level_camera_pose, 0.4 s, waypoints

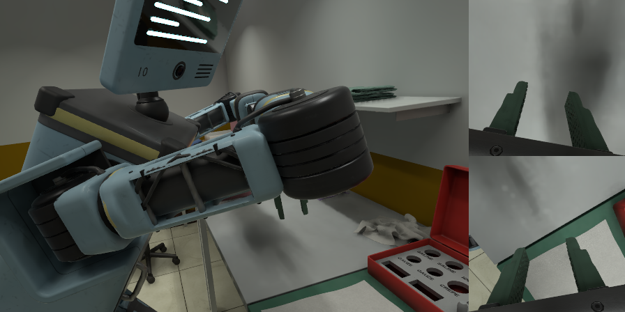R 105 292 624, 12 99 7, 99 -13 0, 43. L 98 294 816, 14 99 -4, -99 14 -3, 43. Base. Camera 466, -2 24 97, 100 10 0
R526573406512599507599487500043 L525573454514599496401514497043 B500500500

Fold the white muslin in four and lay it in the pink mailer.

L556595451506600502407507464043
